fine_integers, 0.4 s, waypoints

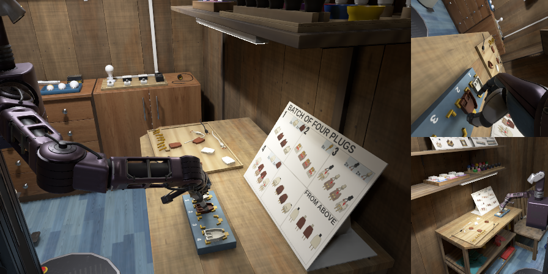R 515 -377 54, 38 -4 -92, 13 99 1, 27, tips 12 12 104, 12 67 105, 5 37 62, -9 34 55, -18 33 50. Base. Camera 270 -1044 587, 33 85 -42, 93 -37 -2
51475,-37724,5350,1760,27396,-198,2707,1198,1213,10413,1247,6709,10537,527,3653,6195,-853,3381,5516,-1769,3255,4965,0,0,0

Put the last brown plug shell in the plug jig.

51575,-37279,5957,1768,27364,-166,2936,1298,1011,10413,1247,6802,10543,528,3654,6206,-864,3382,5450,-1801,3269,4849,-10,-11,1
